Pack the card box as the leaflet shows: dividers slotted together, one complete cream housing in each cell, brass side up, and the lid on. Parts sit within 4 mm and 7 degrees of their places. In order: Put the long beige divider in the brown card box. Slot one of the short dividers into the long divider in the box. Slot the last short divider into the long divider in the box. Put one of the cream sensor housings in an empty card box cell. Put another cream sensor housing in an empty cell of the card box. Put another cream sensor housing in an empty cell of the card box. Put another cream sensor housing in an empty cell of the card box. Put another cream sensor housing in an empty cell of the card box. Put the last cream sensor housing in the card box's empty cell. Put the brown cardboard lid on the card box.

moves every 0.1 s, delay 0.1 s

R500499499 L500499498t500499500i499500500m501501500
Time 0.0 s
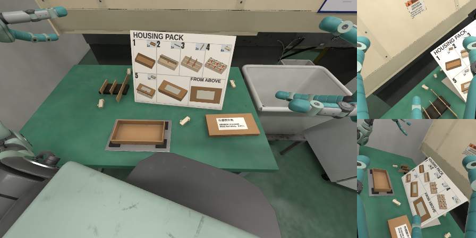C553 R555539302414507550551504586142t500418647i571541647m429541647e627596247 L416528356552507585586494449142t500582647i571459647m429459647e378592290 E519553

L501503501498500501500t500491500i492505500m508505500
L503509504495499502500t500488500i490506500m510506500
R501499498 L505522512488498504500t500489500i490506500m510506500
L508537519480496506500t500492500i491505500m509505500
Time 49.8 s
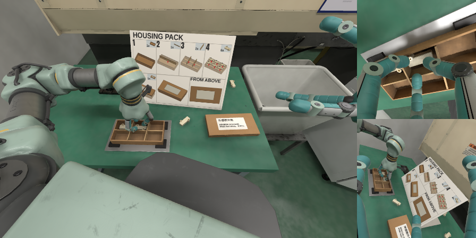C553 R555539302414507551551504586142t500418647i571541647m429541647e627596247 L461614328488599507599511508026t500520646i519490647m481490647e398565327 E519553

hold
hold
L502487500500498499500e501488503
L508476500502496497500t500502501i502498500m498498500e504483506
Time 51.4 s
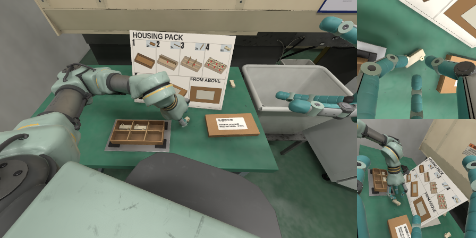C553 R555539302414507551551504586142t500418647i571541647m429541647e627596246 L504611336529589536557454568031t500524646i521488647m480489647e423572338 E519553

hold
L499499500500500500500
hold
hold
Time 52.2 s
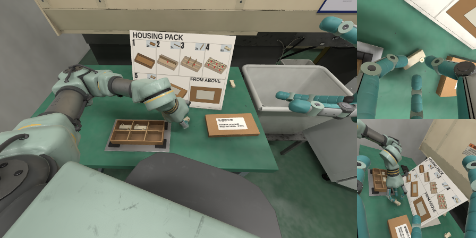C553 R555539302414507551551504586142t500418647i571541647m429541647e627596247 L505614336529588536556453569031t500524646i521488647m480489647e422572338 E519553

L499516500e498492501
L499513499t500496500i496503500m504502500e499493501
L499509499t500489500i490506500m510505500e500494501
L499506499t500491500i492505500m507504500e500495501
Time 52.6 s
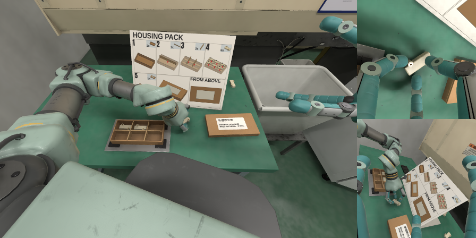C553 R555539302414507551551504586142t500418647i571541647m429541647e627596247 L505620337529588537556453569030t500523646i520488647m480489647e421570338 E519553

Lt500497499i495503498m505503498
Lt500497497i491503494m509504494
Lt500493495i485506491m515506491
L500500499i485506491m515506491
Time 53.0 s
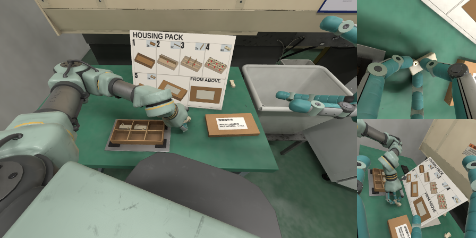C553 R555539302414507551551504586142t500418647i571541647m429541647e627596247 L505621337530588537556453569017t500515645i516494646m485493646e421568339 E519553

hold
Lm514505493
L496492498500502501500
L489478497499507502500
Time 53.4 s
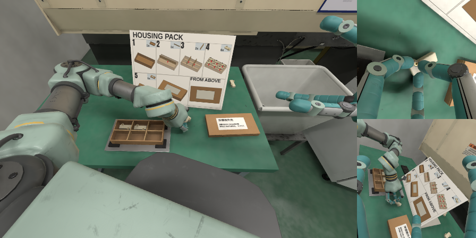C553 R555539302414507550551504586142t500418647i571541647m429541647e627596247 L505621337530588537555453569012t500511643i515495645m485495645e421568338 E519553

L476467494499516504500m514504493
L461463491498526507500t500498499i486504493
L448468487498534508500
L441474486498540508500m514503493
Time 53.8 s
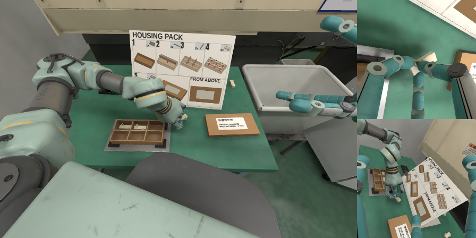C553 R555539302414507550551504586142t500418647i571541647m429541647e627596247 L498613335531590531567456560012t500510642i515495645m485496645e413561336 E519553

L442482486499540506500
L448491487499537504500
L460499489499529502500
L475506493499519501500
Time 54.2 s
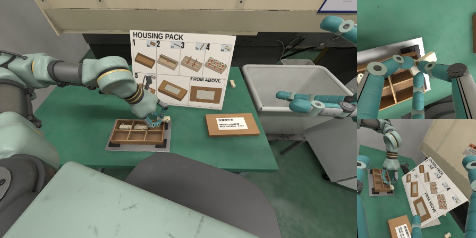C553 R555539302414507550551504586142t500418647i571541647m429541647e627596247 L480607330534593515590463525012t500510642i515495645m485496645e390553322 E519553

L488508496
L496506498500504501500m515503493
Li485503493
hold
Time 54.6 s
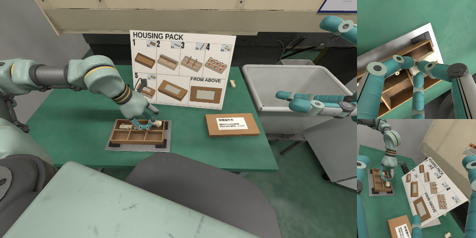C553 R555539302414507550551504586142t500418647i571541647m429541647e627596247 L473609328535593509593464509012t500510642i515495645m485496645e383553315 E519553

hold
L501499499500498506500m515502493
L503499499499496513500
L506501499500495519500
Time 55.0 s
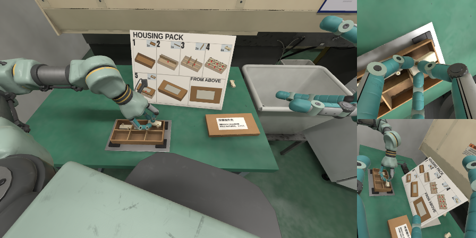C553 R555539302414507551551504586142t500418647i571541647m429541647e627596247 L473609328532594509594468510012t500510642i515495645m485495645e384553316 E519553

Re500500499 L508503500500496523500e553485544
L509505499501497525500
L509506499501498526500
L509506498501499525500
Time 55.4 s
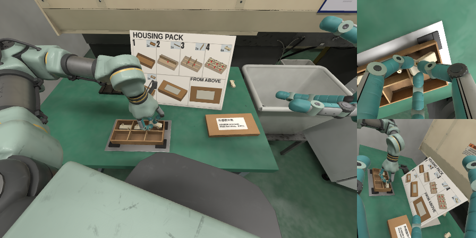C553 R555539302414507551551504586142t500418647i571541647m429541647e627596246 L475611328506599509599493514012t500510642i515495645m486495645e399550329 E519553

L509505499501499523500t500499499i489503495m511503495
L507504499500500517500t500499500i496501499m504501499
L505504499500500511500t500501500i501500500m499500500
Lt500502500i502499500m498499500
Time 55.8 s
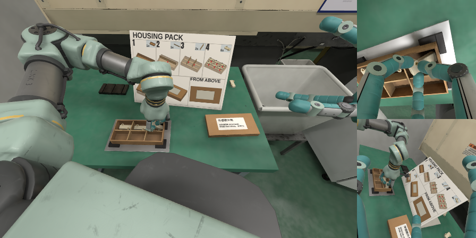C553 R555539302414507551551504586142t500418647i571541647m429541647e627596246 L477613328481598510597517515013t500511642i516495646m485495645e419545339 E519553

hold
Lt500502500
Lm500499500
hold
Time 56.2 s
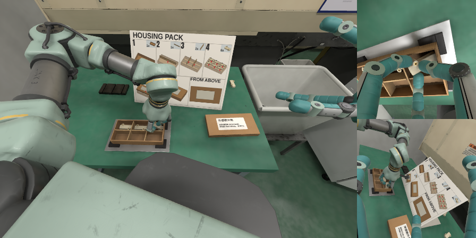C553 R555539302414507551551504586142t500418647i571541647m429541647e627596246 L477614328478597510597520515017t500512642i518494645m483494645e423545341 E519553

hold
hold
R500499499t500501500i499500500m501500500 Lm499500500
R503501498496501499500t500509500i492496500m508496500 L499498499t500502501i502499500m498499500
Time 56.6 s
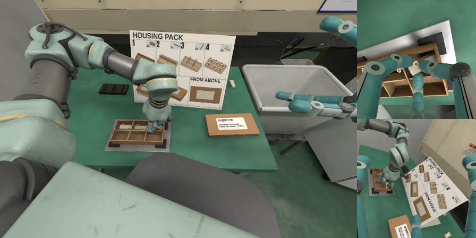C553 R555539302414507551551504586142t500418647i571541647m429541647e627596246 L477614328479597510597520515017t500513642i517494645m483494645e423545341 E519553

R509503498491503498500t500512500i490494500m510494500 L500496499
R519508496483506496500t500511500i491494500m509494500 L500488499t500503501i502498500m498498500
R527512495476509494500t500508499i491495499m509495499 L499479500t500506502i501497501m498497501
R534515493470513492500t500506500i491495500m509495500 L496472503502499497500t500507503i501496501m498497501
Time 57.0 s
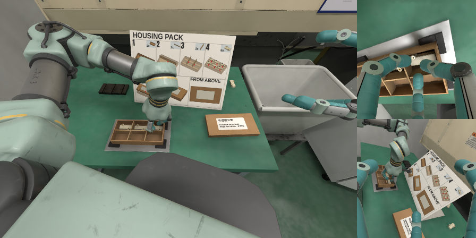C553 R559541301416516553555513583123t500431647i560535647m440535647e630593243 L477612328479597510597520515021t500515643i519493645m481492645e423544340 E519553

R537517492468516492500t500505500i491495500m509495500e525457469 L493471507504498493500t500506503m499497501
R538517493468520492500t500506500i490494500m510494500 L488474514506496488500t500504502i501497501
R537518493469522492500t500507500i490494500m510494500 L484478519507494484500
R537517494472525492500t500508500i490494500m510494500 L480481523508493481500
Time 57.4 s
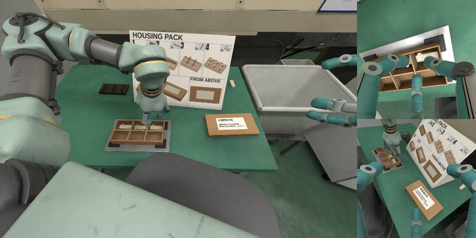C553 R572548299429543556570535562101t500438647i549528647m451528647e638580233 L475603332487598514598511518029t500522646i520489647m480489646e416539338 E519553

R537518493474527493500t500508500i490494500m510494500 L479482524508493479500t500501500m499499500
R537518493476529493500t500508500i490494500m510494500 L479482524508493478500
R537519493478530493500t500508500i490494500m510494500 L480482525508493478500
R537519493480531493500t500508500i489494500m511494500 L480482525507493478500
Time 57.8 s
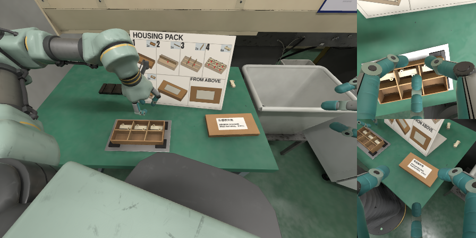C553 R586555298452565558587542525077t500448647i538522647m462522647e643566223 L470597340509597522595485526031t500523646i520488647m480489646e396542327 E519553

R537519493483533493500t500511500i489494500m511494500 L480482525507493478500
R537519493486534492500t500512500i489494500m511494500 L481483524506493479500
R537519493489535492500t500512500i490494500m510494500 L482484522506494480500
R537519494492536492500t500512500i495497500m505497500 L486487518504495484500
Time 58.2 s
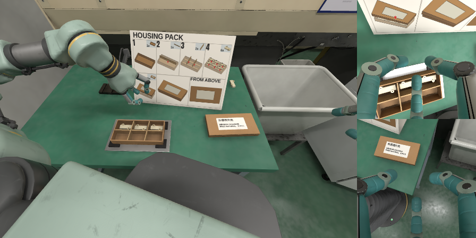C553 R599563296480580557592536482050t500460647i525515647m475515647e644558218 L464592349531590531586460532031t500523646i520488647m480488646e380547312 E519553

R537520494494536492500t500512500i496498500m504498500 L489490512503496488500
R536520494497536491500t500504500i497499499m502498499 L494493506
R534519494499534491500t500508497i487493495m513493495 L497496502501499497500
R528514495501527493500t500504500i500499500m501500500 L500498500
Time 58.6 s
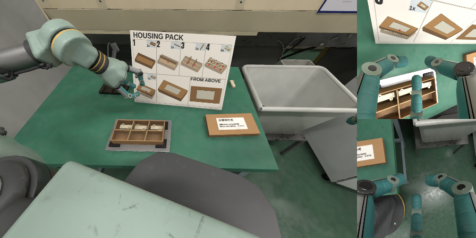C553 R613570294511584553578525443034t500471647i520512647m480512647e645555216 L461589354541584535578448534031t500523646i520488647m480488646e374548303 E519553

R520509496502519495500t500508498i493495497m508496497
R511505497502510497500t500514495i487492492m513492492
R504502498501505498500t500500501i504503501m495502501
hold
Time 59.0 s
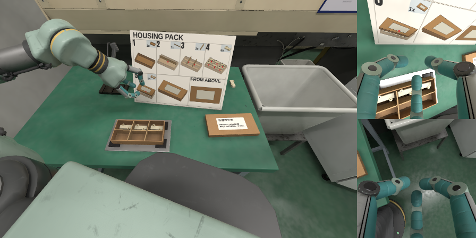C553 R620573293527582551566523428008t500483643i509505641m492505641e645555215 L461589354541584536578448534031t500523646i520488647m480488646e374548303 E519553

hold
hold
hold
hold
hold
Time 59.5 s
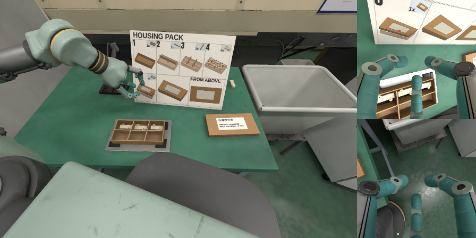C553 R620573293528582550565522428030t500477647i520512646m480511646e645555215 L461589354541584535578448534031t500523646i520488647m480488646e374548303 E519553

R500498498
hold
R500498498
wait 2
E493499
E472495
E441489
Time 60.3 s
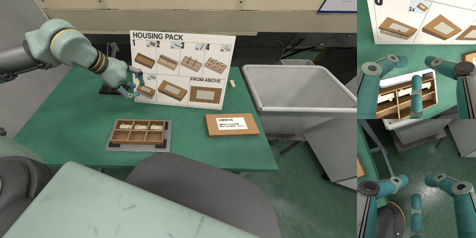C553 R620573293528582550566522428030t500477647i520512646m480511646e645555216 L460589353541584536578448534031t500523646i520488647m480488646e373548302 E519553

E407483
E377477
E357473
E349472
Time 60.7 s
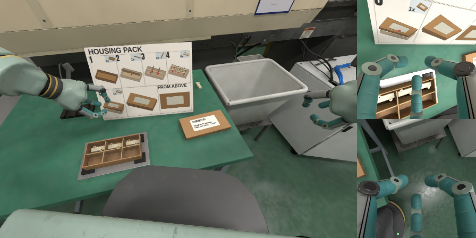C550 R595574327511582557585522452030t500477647i520512646m480511646e643556260 L424590334528584547564448557031t500523646i520488647m480488646e358550258 E501550

E353473
E369476
E397481
E433487
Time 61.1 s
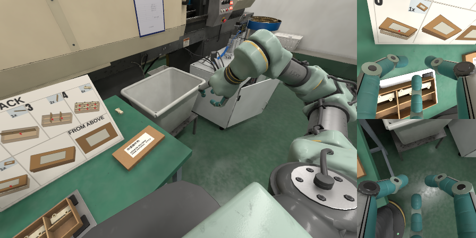C543 R522576362476582552597522510030t500477647i520512646m480511646e600558336 L379592270496584554519448583031t500523646i520488647m480488646e368552169 E465544

hold
hold
hold
hold
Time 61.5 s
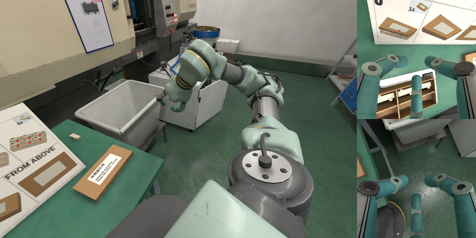C541 R492577363465582545592522532030t500477647i520512646m480511646e573559355 L373593241483584552500448585031t500523646i520488647m480488646e386553140 E452541

hold
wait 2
B500499502
B499498507
B497495514
